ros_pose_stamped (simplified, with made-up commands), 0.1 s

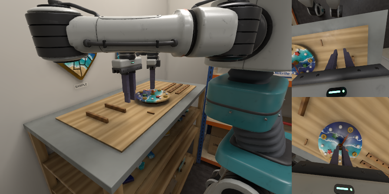R 518 -41 94, 0 1 -100, 58 -82 -1, 12. L 402 221 121, 0 0 -100, -21 98 0, 25. Base. Camera -54 564 334, 68 -65 -35, -70 -72 -2
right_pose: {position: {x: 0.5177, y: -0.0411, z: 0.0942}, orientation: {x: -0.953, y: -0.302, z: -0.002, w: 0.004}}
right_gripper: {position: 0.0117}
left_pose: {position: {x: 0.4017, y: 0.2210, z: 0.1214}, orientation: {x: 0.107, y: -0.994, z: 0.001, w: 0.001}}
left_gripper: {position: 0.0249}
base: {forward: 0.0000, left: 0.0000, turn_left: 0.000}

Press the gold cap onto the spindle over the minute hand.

right_pose: {position: {x: 0.5166, y: -0.0413, z: 0.0894}, orientation: {x: -0.953, y: -0.302, z: -0.002, w: 0.004}}
right_gripper: {position: 0.0000}
left_pose: {position: {x: 0.4018, y: 0.2208, z: 0.1215}, orientation: {x: 0.107, y: -0.994, z: 0.001, w: 0.000}}
base: {forward: 0.0000, left: 0.0001, turn_left: 0.000}
